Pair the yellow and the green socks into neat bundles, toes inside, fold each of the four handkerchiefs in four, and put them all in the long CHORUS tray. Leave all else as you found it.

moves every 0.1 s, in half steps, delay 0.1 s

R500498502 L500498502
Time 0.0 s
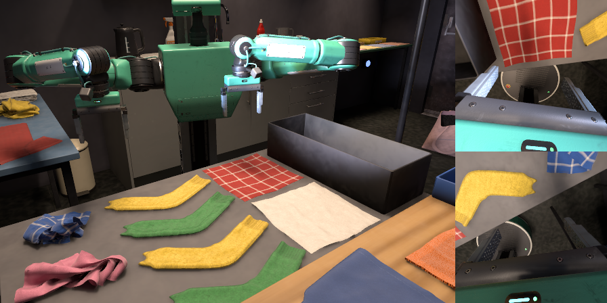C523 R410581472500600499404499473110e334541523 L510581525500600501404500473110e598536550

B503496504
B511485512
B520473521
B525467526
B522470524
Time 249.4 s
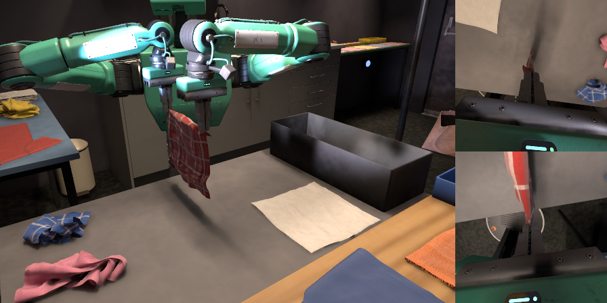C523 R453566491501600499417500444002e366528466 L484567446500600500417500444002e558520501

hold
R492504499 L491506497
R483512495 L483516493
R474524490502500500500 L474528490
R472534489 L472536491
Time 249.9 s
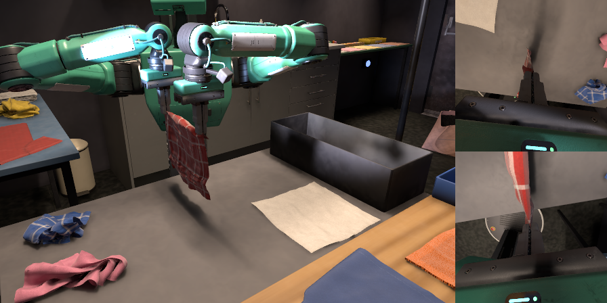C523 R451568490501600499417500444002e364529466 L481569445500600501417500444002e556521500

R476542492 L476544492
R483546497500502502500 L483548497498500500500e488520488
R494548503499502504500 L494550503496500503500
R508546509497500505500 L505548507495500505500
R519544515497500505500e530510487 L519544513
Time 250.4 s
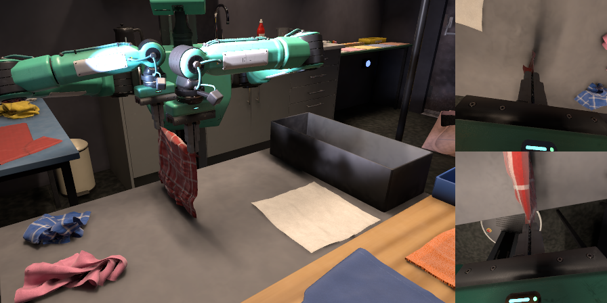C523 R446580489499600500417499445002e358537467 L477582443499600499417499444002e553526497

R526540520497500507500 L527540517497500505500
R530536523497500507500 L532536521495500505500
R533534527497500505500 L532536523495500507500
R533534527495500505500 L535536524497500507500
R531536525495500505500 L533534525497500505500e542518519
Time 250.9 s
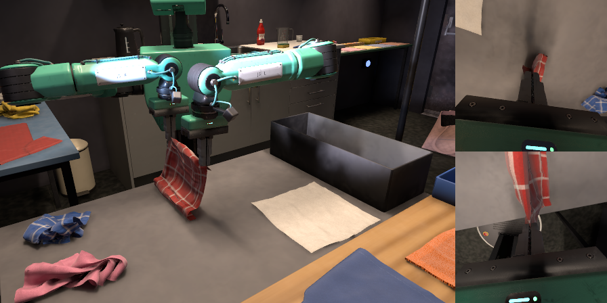C523 R453590494494600497417494445002e369539462 L484592448494600496417493445002e564532500

R531536525497500505500 L532534523497498505500e540514521
R531534525497500505500 L532534523495498505500e543520523
R533534525497500507500 L534534522495500505500
R533532525495500507500 L534532522495500507500
R533532527495500505500 L535532524497500507500
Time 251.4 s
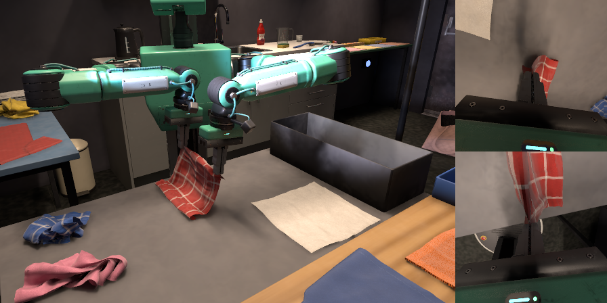C523 R462600499489599493417487445002e385541459 L492602453490599492418487445002e576537506

R533530527497498505500 L535532524497500505500
R533530527497498505500 L535530524495500505500
R533530527497500507500 L535530524495500505500
R533530529497500507500 L537528524495500505500
R533528527495500507500 L537528524497500505500e537514536
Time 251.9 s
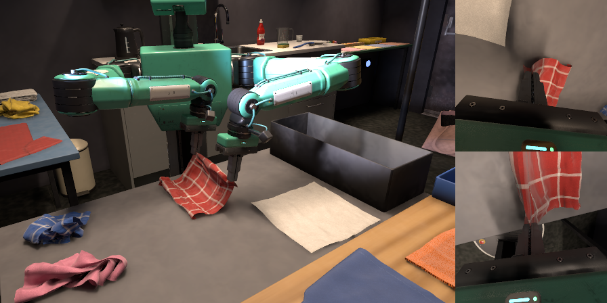C523 R471608505484598490418481445002e403544458 L501610460484598489418481445002e587544514

R533528527495500505500 L537528524497500505500e537516538
R533526527497500505500 L535526524495500505500e538520540
R535526528497500505500 L537526526495500505500e538520544
R535526528497500507500 L537526526495498507500
R535526528495500507500 L537526526495498507500
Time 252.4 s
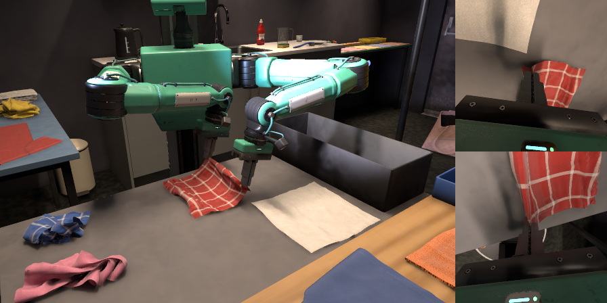C523 R481616512479597486420475446002e421548460 L511618466479597486419475447002e597548524

R535522528495500507500 L537524524495500507500
R535522528495500507500 L537522524495500505500
R535520528495500507500 L539520526495500505500
R531518527495500507500 L535518524495500507500
R527514524497500505500 L530514519495500507500
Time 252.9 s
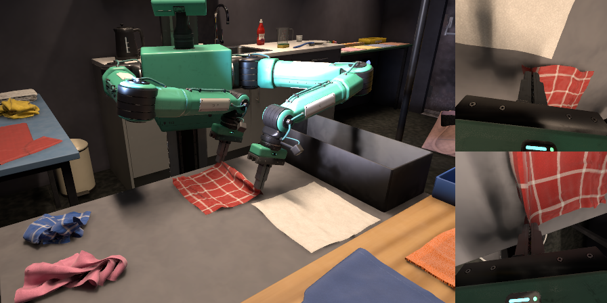C523 R491622518472594482422467448002e438551466 L521624473473595482421467447002e607554538

R519510517497500505500 L523510514495500505500
R514506512497500505500 L516504509494500503500
hold
R501498504 L502498502
L498498498500498500500
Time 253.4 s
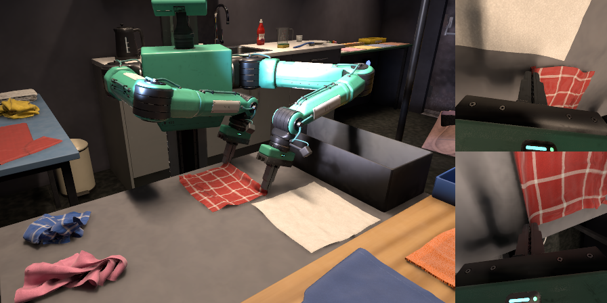C523 R495624521469593479423462449002e448553470 L526626476469593479423463449001e611556547

hold
hold
R496498503500500500522 L500498500500500500522
hold
R498498500
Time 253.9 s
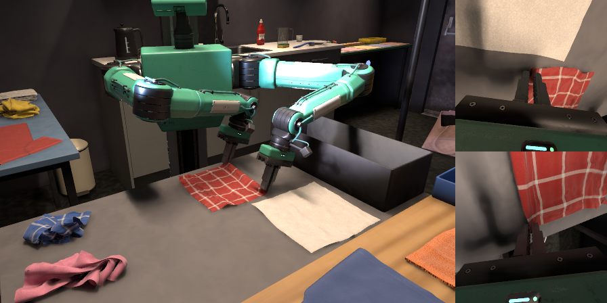C523 R495624522469593479423463448016e448553470 L526626476469593479423462448019e611557547

hold
hold
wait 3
R496498499 L496498501
L494498499
hold
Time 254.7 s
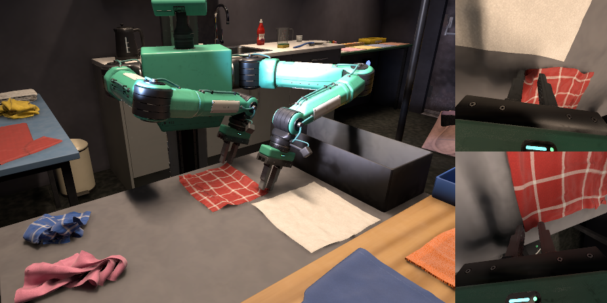C523 R495624521469593479423463448024e447553470 L525626476469593479423462448023e611557547

hold
hold
R508496509502500498516 L510494510500500498516
R519490515 L519490517502500498500e507490517
R519476517505500493500 L520474519505500493500
R512460512508500488500 L512458512508500488500
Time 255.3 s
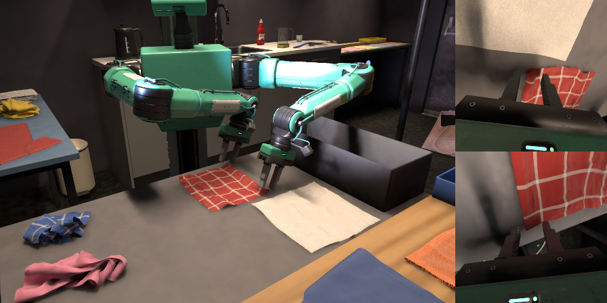C523 R497623523470593480422464448040e449552471 L528625477470593480423464448039e612554549

R494452499511500484500 L498450498511500484500
R482448489511500482500 L485448486513500481500
R475450484513500481500 L476450480513500481500
R471454483513500481500 L472452479513500481500
R466470478511500482500 L465466476513500481500e452464423
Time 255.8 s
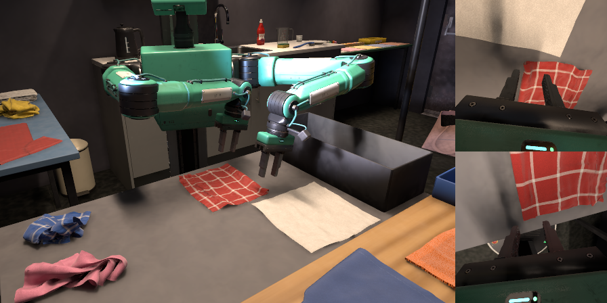C523 R495611521484598490418482445040e434549464 L526613475484598489419481445039e606546537

R459484473511500484500 L459482473511500484500e446468422
R454500470510500486500 L454500470510500486500
R452508470508500488500 L454510470508500488500
R457514475505500493500 L457514473505500491500
R464518480505500495500 L464516478503500493500
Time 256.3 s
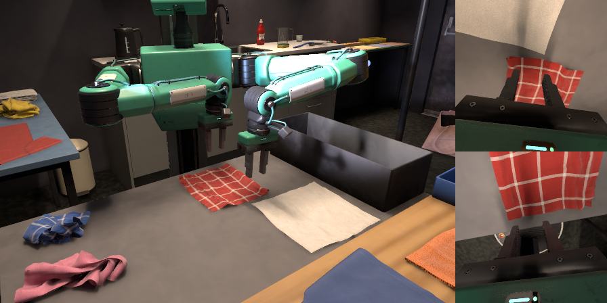C523 R485609515497600498417496444040e415552458 L517611468496600498417496444039e594541522

R475516484503500495500 L473514484
R482512489e465506496 L482512489502500498500
R489506498 L491506495
R496502501
hold
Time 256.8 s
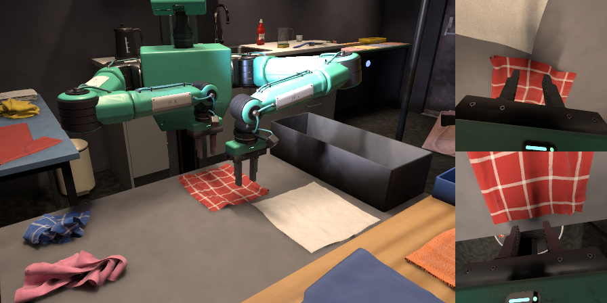C523 R479613511500600500417500444040e404555457 L510614464500600500417500444039e587543514

hold
R502508500 L499508504
R506518499 L497520509
R510530500 L499532514
R512536500 L499536516
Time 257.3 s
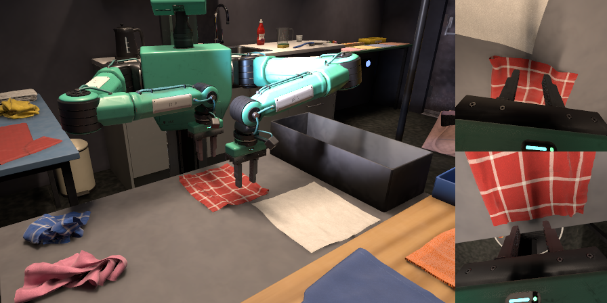C523 R480615511500600500417500444040e405556457 L510616465500600500417500444039e587544514

R512538500 L499538516
R510532498 L499532514e500514498
R508524499 L498524511e500508498
R504516501 L497516509
R502508502 L499508506
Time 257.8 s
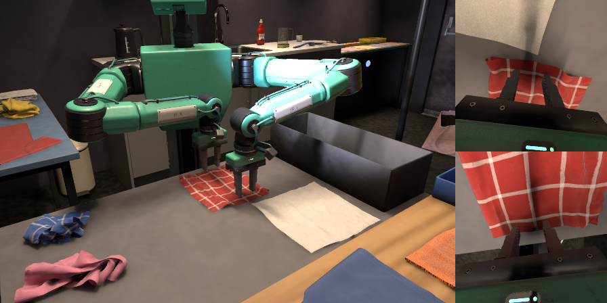C523 R483623510500600500417500444040e407562457 L510625468500600500417500444039e588547514

hold
hold
hold
R498502500 L498502500
R498508500 L498508500
R498512502 L498512502
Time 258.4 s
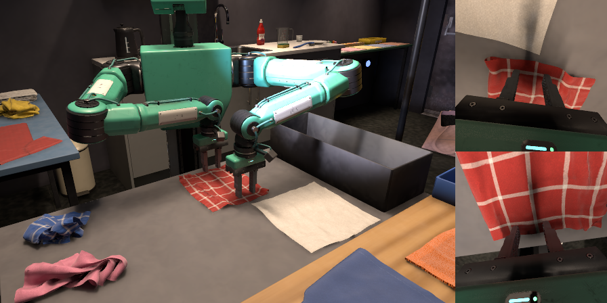C523 R483625510500600500417500444040e407563458 L510627469500600500417500444039e588549514

R498512502 L498512502
R498510502 L498510502
R498506502 L498508502
R498504502 L500506502
R500504502 L500506502
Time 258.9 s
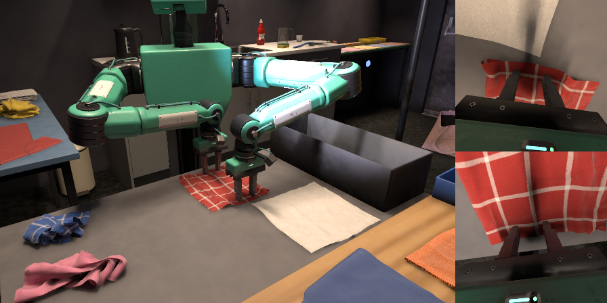C523 R483628510500600500417500444040e407564458 L510630469500600500417500444040e588550514

hold
R498506500
L500504500
hold
hold
R500504502500500500490 L498504502500502500490
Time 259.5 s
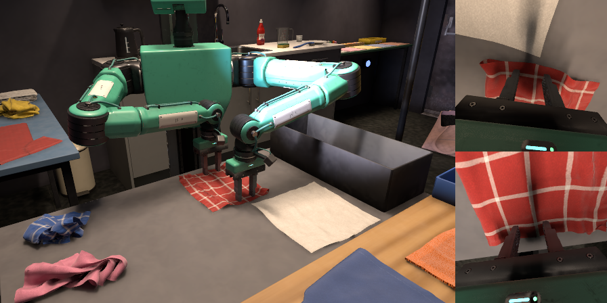C523 R483628510500600500417499444040e408564458 L510630469500600500417500444039e588550514

R500504502500500500490 L500504502500502500490
R498504500502500498490 L500504502500500500490
R498502500502500498490 L500504500500500500490
R498504500500500500490 L498504500500500500490
R498504502500500500490 L498504502500500500490
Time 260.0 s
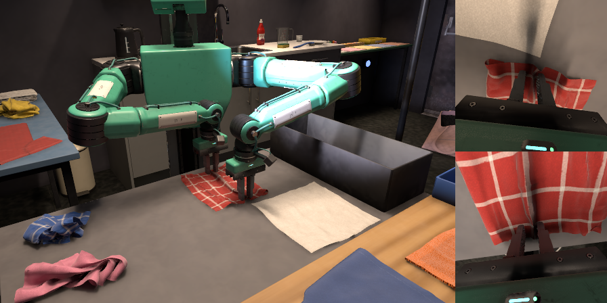C523 R483628510500600500417500444020e407564458 L511630469500600500417500445013e588550514

R498502502500500500490 L498504502500500500493
R498502502500500500494 L498504502500500500495
R500504502500500500495
hold
hold
hold
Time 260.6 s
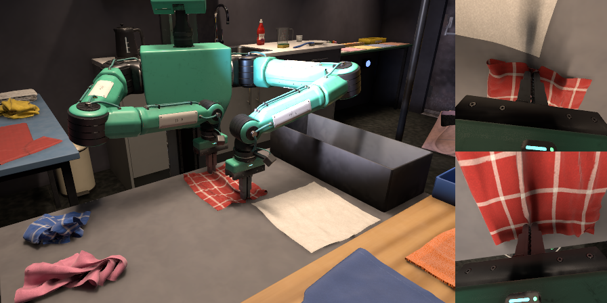C523 R483628510500600500417500444002e408564458 L510630469500600500417500445003e588550514

hold
R498502502
hold
hold
R498504502
hold
hold
hold
hold
hold
L500506502
hold
L500504502
hold
hold
hold
hold
hold
hold
hold
hold
hold
hold
L500506502
hold
L500504502
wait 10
L500506502
hold
L500504502
hold
hold
hold
hold
hold
hold
hold
R498492502 L500494502
R498480502 L501482504
R500466500 L498466502
R500456500 L498454502
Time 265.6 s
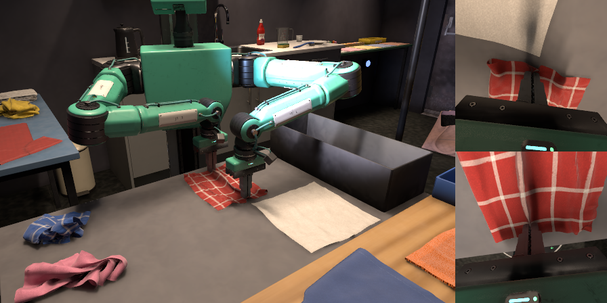C523 R483625510500600500417500444002e408563458 L511628469500600500417500445002e588550514

R498452500 L498450502
R498450502 L500450502500498500500
R498452502 L500452502
R498452502502500500500 L500450502
R500452502 L501452506
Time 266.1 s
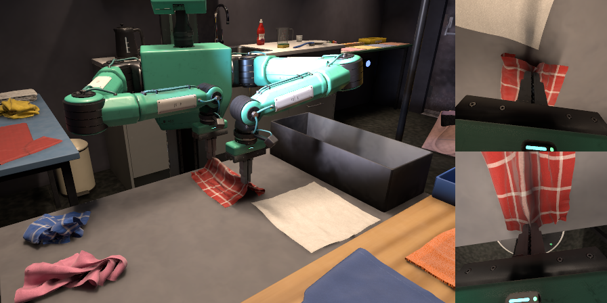C523 R483613510500600500417500444002e407557457 L511615469500600500417500444002e589544515

R503452504 L503452506
R508454509 L506454509e506474513
R512456510 L510454512
R515456514 L515454514
R519458515 L519458515
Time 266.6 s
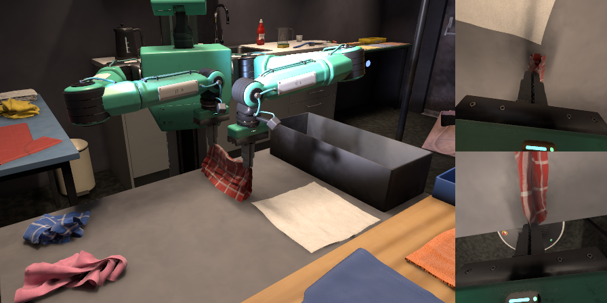C523 R485601511500600501417501444002e409550458 L513603471500600500417500444002e591538519

R524468522 L524470522
R529478525 L529478525
R533486529 L533486529
R535492528 L535490528
R536496530 L536494530
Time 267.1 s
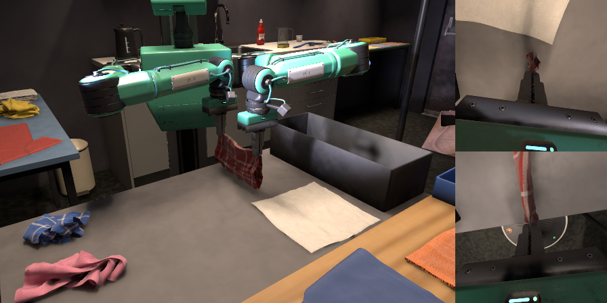C523 R492595517500600501417500444002e419545460 L520597476500600500417500444002e597536526

R534496531 L536496530
R531496527 L531498527e525498538
R527498524 L527498524e520502531
R520498519 L519498517e514500524
R514498512 L514498512e511506516
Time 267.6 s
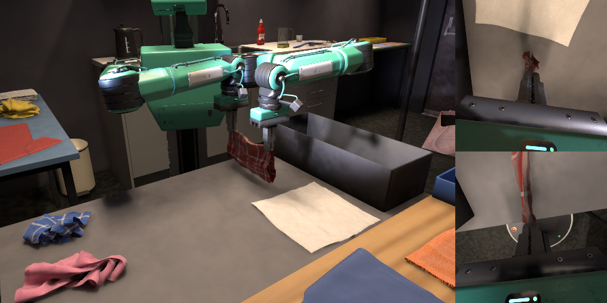C523 R502594524500600501417500444002e432544463 L529597483500600500417500444002e604536537

R507498507 L505498507e506500509
Le502502502
L498498502
hold
hold
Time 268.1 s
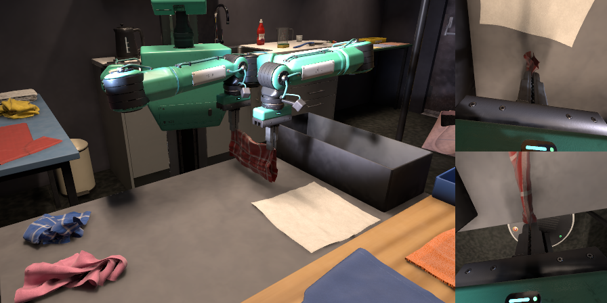C523 R503594525500600501417501444002e433544464 L531596484500600500417500444002e605536539

hold
hold
hold
hold
hold
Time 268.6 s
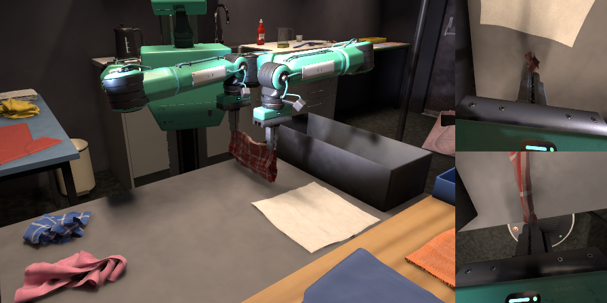C523 R503594525500600501417501444002e433544464 L531596484500600500417500444002e605536539

hold
hold
hold
R496500501 L496500501
R494508499500500498500 L494506499502500498500
R491516497501500496500 L491516495503500495500
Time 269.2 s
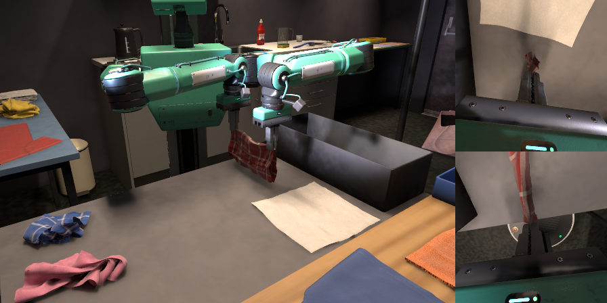C523 R503595525500600501417501444002e433544464 L530597484500600500417500444002e605536539

R487526494505500491500 L486524492505502493500
R483532493505498491500 L484528489505502491500
R478532490505500491500 L479530485506500491500
R476530490506500491500 L477530486506500491500
R475526486506500489500 L473526486506500491500
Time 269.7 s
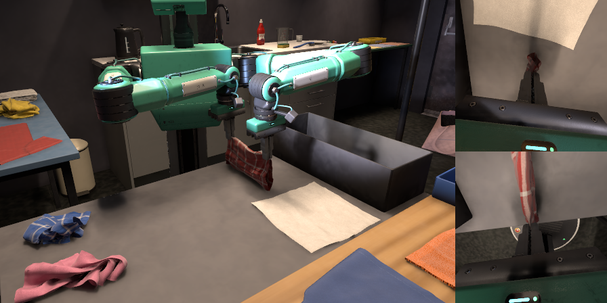C523 R499602523507600504417508444002e426550461 L527604481507600505417509445002e600538531

R473524484508500488500 L471522485506500489500
R471522483508500488500 L471522483506500489500
R470522481506500491500e435524489 L471522483506500489500
R473520483506500491500 L471520483506500491500e455500453
R473518483506500491500 L471518483506500491500
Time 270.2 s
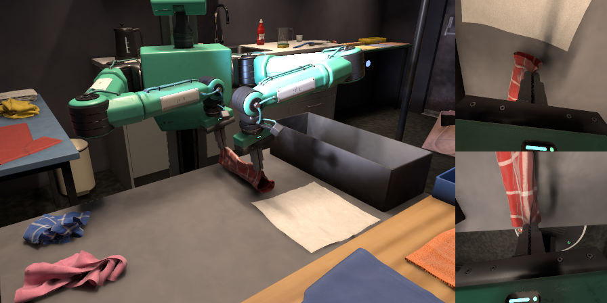C523 R492609518516598510419519445002e411558458 L520611477516598511419520446002e591539518

R471520483506500489500 L471518483506500489500
R471522483506500489500 L471522483508500488500
R473522483508500488500 L473522483506500491500
R473522483508500490500 L473522483506500491500
R473522484506500491500 L473522484506500491500
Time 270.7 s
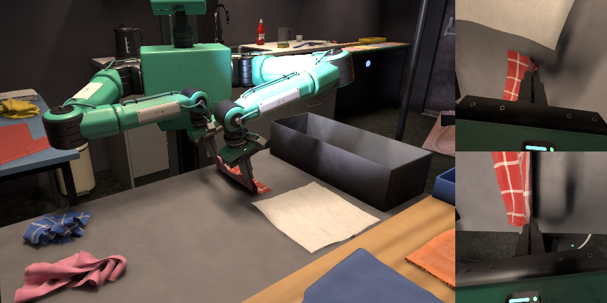C523 R484615513526595518422532447002e389568458 L512617471526595518421532447002e576541505

R473522483506500491500 L471522485506500491500
R473522483506500489500 L473520484506500489500
R473520483506500489500 L473520483506500489500
R473520483506500491500 L470520481505500491500
R473518483505502493500 L471520483505500493500
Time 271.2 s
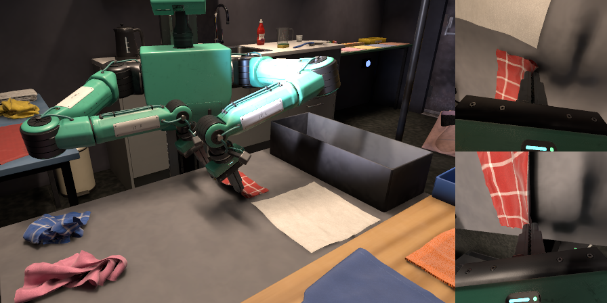C523 R478620508534591522425541448002e375574461 L506622467534591523424541449002e566544498

R475516484503502495500 L473516484503500495500
R479512485503500495500 L478512488503500495500
R484510489503500495500 L484508491503502495500
R488506492 L488506492
R493502497502500498500 L493502497500500498500
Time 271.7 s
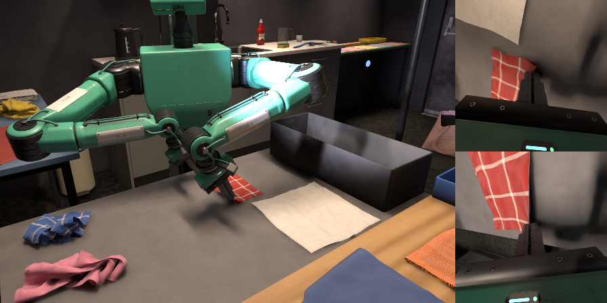C523 R472624504539589525427546450002e361577466 L499626463539588526426547451002e555548493

hold
hold
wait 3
R503498504 L502498502
R505498503 L504498501
hold
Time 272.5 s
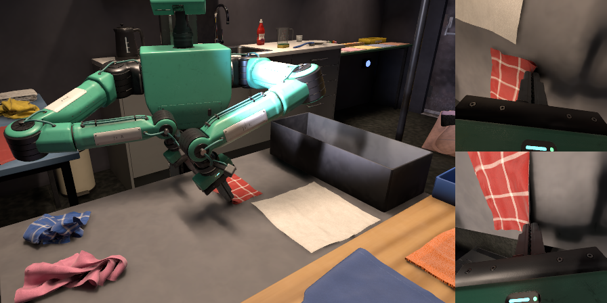C523 R472624504539588526427547450002e361578467 L499626463539588526427547451002e554548493

hold
hold
R500500502500500500518 L500498502500500500518
hold
hold
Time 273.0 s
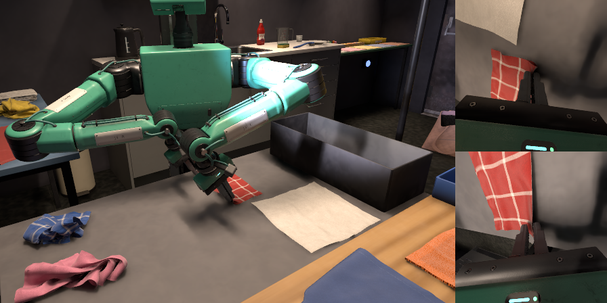C523 R472625504539588526427547450019e361578466 L500626463539588526427547451014e555548493

hold
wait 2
R491492497498500502500 L489494496500500502500e485494495
R483484493 L479486487499500504500e481492493
R471474483495498505500 L473474484495500507500
R463466476494498509500 L475466484492502512500
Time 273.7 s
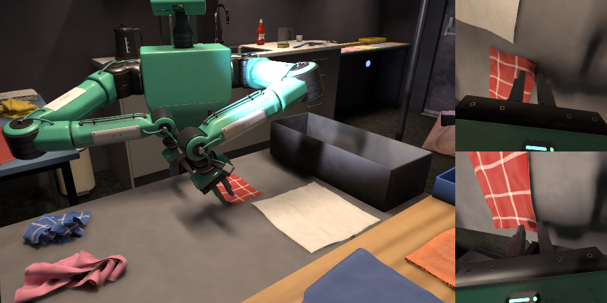C523 R469623503538589526427546450020e359576467 L497625461538589526426546451020e553546492

R461460472492496512500 L479460487490504514500
R463460474492494512500 L486458490491506516500
R469464475490490512500 L491462495491510516500
R476468478490482512500 L498468502491516516500
R482474481490474510500 L510474512494526513500
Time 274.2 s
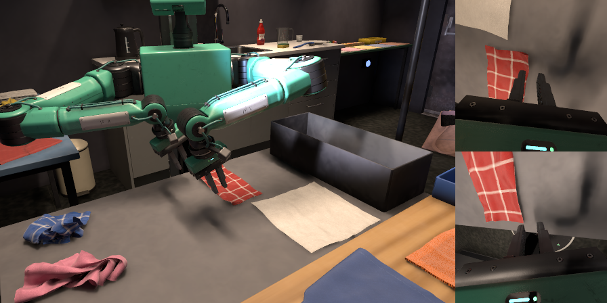C523 R459613495526594520427533441020e354565467 L492614458526595515417530454020e557542495

R489478484489468508500 L518478521496534513500
R493480483489464506500e519474491 L526480532496536513500
R495480483491464506500 L533480539496536513500
R495482483491466508500 L536482544498534511500e564490539
R495484483491466508500 L536484544498532511500e558490541
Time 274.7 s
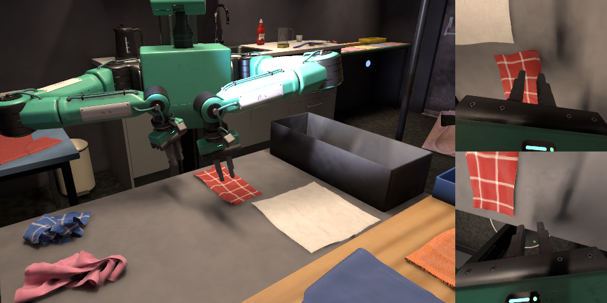C523 R457607490514597518446523419020e358559465 L499609466518598505404519481020e572539503

R499488482491466506500 L537486546498532511500
R501490484491466506500 L535488547498534511500
R505492485491466506500 L530492545498536511500
R506494487491464504500 L526494542498536511500
R508498488490462502500 L523498539501536508500
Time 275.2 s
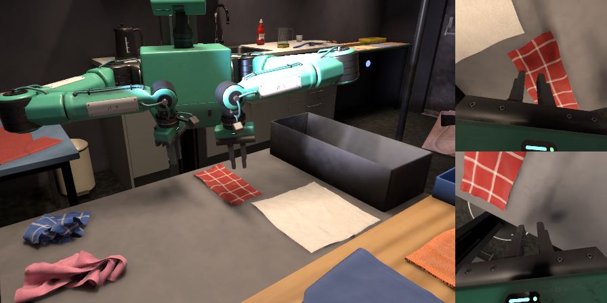C523 R457605486504599514474514405020e364556463 L508607477509600499401509512020e587540514

R510498490492462499500 L518500535503536504500
R512500490494464499500 L516500534503538504500
R514500489494464499500e521494492 L515498536503538504500
R517500491494462499500 L513500536503538504500
R519500491494462499500 L513500536500536502500
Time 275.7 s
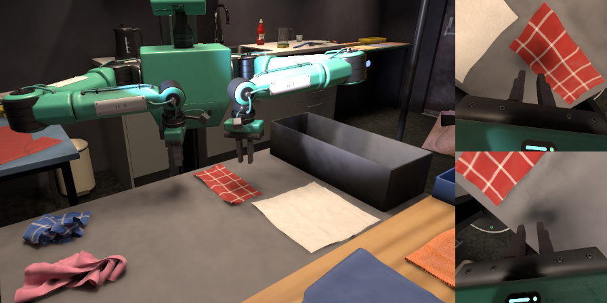C523 R460605483501600509504509400020e368556461 L512607485505600499409505541020e594541521

R521502490493462497500 L511502537500536502500e521502525
R523502490493462497500 L511502539503538504500e523502528
R523504492494462499500 L509504539503538504500
R525506492494464499500 L509506539502536502500
R525506493494468499500 L506506535502534502500
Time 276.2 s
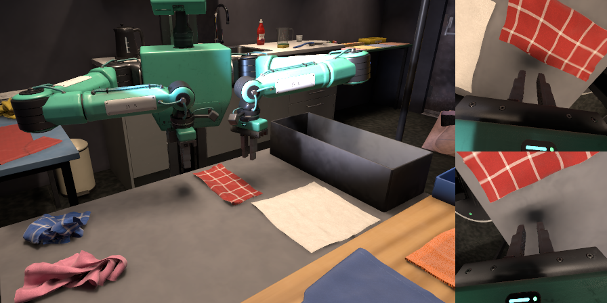C523 R466606480499600504537504407020e375555459 L515608495501600499428502569020e599543528

R523504494493472497500 L505504530502530502500
R517504495496478499500 L504504524500522502500
R512502498498484498500 L501502518500514502500
L500500510500508502500
hold
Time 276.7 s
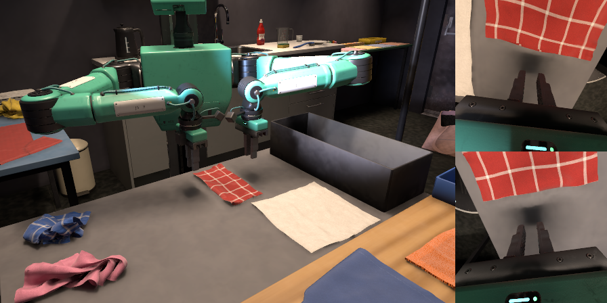C523 R471608478500600500556500417020e381556458 L516609501500600500444500583020e603545532

hold
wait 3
L496500501
hold
hold
hold
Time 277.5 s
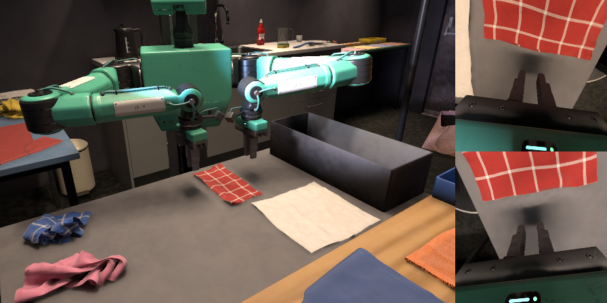C523 R471608478500600500555500417020e381556458 L516610501499600500444499583020e603545532

R507508505500498500540 L492504501498500500540
R518516511500498498500 L486514499
R529526515502500498500 L477524498497500505500
R536532518503500495500 L473530495495500507500
R538538518503500495500 L471536497495500507500
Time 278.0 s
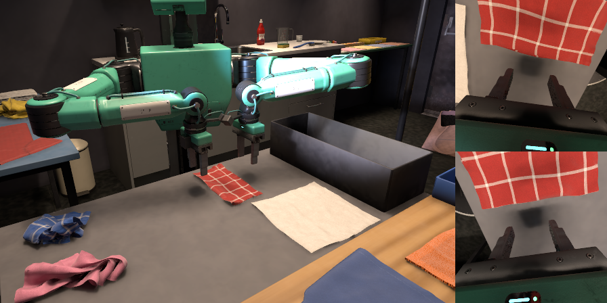C523 R475612480501600501556500417060e384558458 L512613500497600498444500583060e602547530

R535540516503500495500 L473540497495500507500e489524484
R526540512 L479542498495500505500e492522487
R519534507e520518500 L485540497
R511526502498500500500e514506500 L492532499
R506516499e510502500 L496522499
